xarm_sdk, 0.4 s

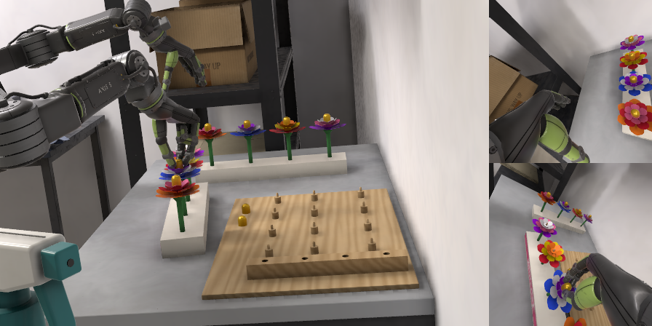R 357 -381 154, 1 0 -100, 98 19 1, 10, tips 15 33 125, 24 58 126, 6 58 126, -10 43 56, -22 42 51. L 646 37 236, 0 0 -100, -100 0 0, 96, tips 15 12 123, 21 -106 124, 4 -106 125, -13 -107 122, -28 -104 102. Base. Camera -356 -1619 482, 56 79 -24, 80 -59 -10
right.set_servo_cartesian([357.1, -381.2, 153.6, 179.6, 0.4, 101.1])
right.set_gripper_position(91)
right.move_thumb(15.1, 32.9, 124.6)
right.move_index(23.6, 57.8, 125.7)
right.move_middle(6.2, 58.4, 125.8)
right.move_ring(-10.1, 43.1, 56.1)
right.move_little(-21.9, 42.1, 51.1)
left.set_servo_cartesian([645.5, 36.6, 235.7, 179.9, 0.1, -90.0])
left.set_gripper_position(850)
left.move_thumb(15.1, 12.0, 123.1)
left.move_index(21.1, -105.6, 124.2)
left.move_middle(4.0, -106.2, 125.3)
left.move_ring(-12.6, -106.9, 121.5)
left.move_little(-28.2, -104.4, 102.2)
base.move(0.0, 0.0, 0.0)

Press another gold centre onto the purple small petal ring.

right.set_servo_cartesian([359.4, -382.2, 144.7, 179.7, 0.3, 101.0])
right.set_gripper_position(0)
right.move_thumb(15.1, 38.2, 123.1)
right.move_index(23.6, 54.8, 124.7)
right.move_middle(6.3, 55.4, 124.8)
right.move_ring(-10.1, 41.9, 58.6)
right.move_little(-21.0, 40.6, 53.6)
left.set_servo_cartesian([645.8, 36.1, 235.5, 179.9, 0.1, -90.0])
base.move(-0.1, 0.0, 0.0)
